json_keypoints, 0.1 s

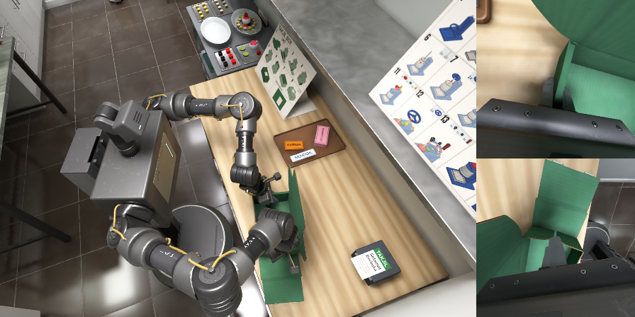R 543 -265 124, 1 -1 -100, -83 -56 0, 0. L 532 -9 35, 46 6 -89, 14 -99 1, 10. Base. Camera 489 -530 1183, -9 53 -84, 100 2 -9
{"right": {"points": [542.5, -264.4, 244.4, 551.6, -259.5, 124.5, 535.0, -270.7, 124.4]}, "left": {"points": [477.5, -15.6, 141.8, 534.6, -23.6, 35.4, 530.3, 6.4, 35.2]}, "base": [0.0, 0.0, 0.000]}

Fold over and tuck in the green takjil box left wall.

{"right": {"points": [549.5, -282.7, 239.0, 557.9, -276.1, 119.0, 543.1, -290.0, 119.0]}, "left": {"points": [478.9, -12.3, 134.8, 540.2, -18.0, 30.9, 536.6, 9.1, 30.9]}, "base": [-0.1, 0.0, 0.000]}
